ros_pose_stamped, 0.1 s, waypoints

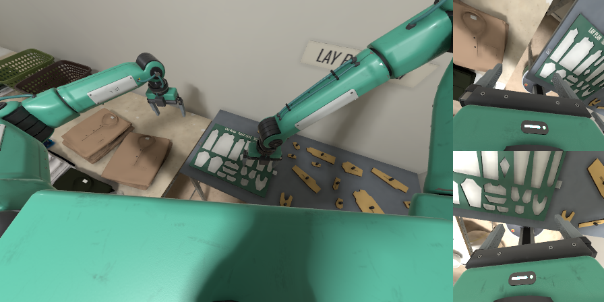R 410 -109 184, 0 0 -100, 0 -100 0, 110. L 605 294 249, 0 0 -100, 0 -100 0, 110. Base. Camera 124 6 747, 51 4 -86, 7 -100 0
right_pose: {position: {x: 0.4099, y: -0.1085, z: 0.1845}, orientation: {x: 1.000, y: 0.000, z: -0.001, w: 0.001}}
right_gripper: {position: 0.1100}
left_pose: {position: {x: 0.6055, y: 0.2936, z: 0.2486}, orientation: {x: 1.000, y: 0.000, z: 0.000, w: 0.001}}
left_gripper: {position: 0.1100}
base: {forward: 0.0000, left: 0.0000, turn_left: 0.000}

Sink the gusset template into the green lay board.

right_pose: {position: {x: 0.4119, y: -0.1084, z: 0.1825}, orientation: {x: 1.000, y: -0.001, z: 0.000, w: 0.000}}
right_gripper: {position: 0.1030}
left_pose: {position: {x: 0.6053, y: 0.2956, z: 0.2486}, orientation: {x: 1.000, y: 0.000, z: 0.000, w: 0.000}}
base: {forward: -0.0001, left: -0.0002, turn_left: 0.000}
